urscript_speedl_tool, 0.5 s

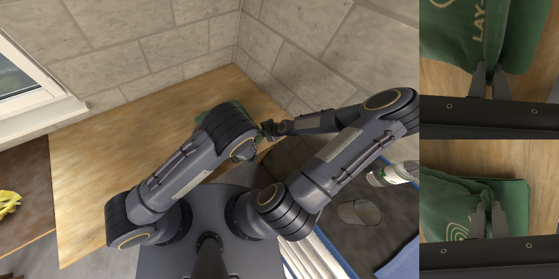R 283 741 458, -26 86 44, 43 51 -74, 7. L 88 741 346, -26 86 44, 44 51 -74, 8. Base. Head -2 61. Camera 1584, 0 88 48, 100 0 0

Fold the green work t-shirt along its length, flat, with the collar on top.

speedl(in_tool([0.000, 0.022, 0.011, -0.03, -0.01, 0.01]), a=5) # right
rq_move(243) # right
speedl(in_tool([0.001, 0.022, 0.011, -0.03, 0.00, 0.00]), a=5) # left
rq_move(241) # left
set_base([0.000, 0.000, 0.000])
set_head([0.00, 0.00])
